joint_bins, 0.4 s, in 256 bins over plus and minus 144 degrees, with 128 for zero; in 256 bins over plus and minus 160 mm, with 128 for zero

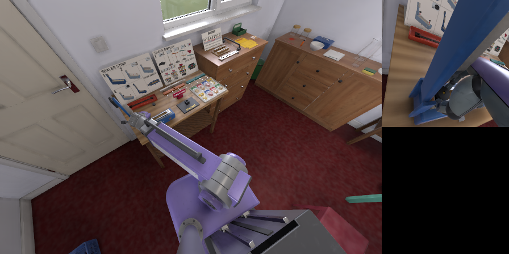R joints -27 81 39 -33 -53 65, 635 219 91, 9 8 -99, 92 -39 5, 25, tips 13 26 122, 24 66 123, 6 66 123, -8 29 68, -18 31 60. Torso joints 664. Base. Camera 19 142 831, 49 -24 -84, -43 -90 0

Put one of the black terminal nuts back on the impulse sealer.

136 128 123 163 136 71 92 128 124 127 128 132 128 128 131 128 128 128 131 128 128 130 128 128 128 128
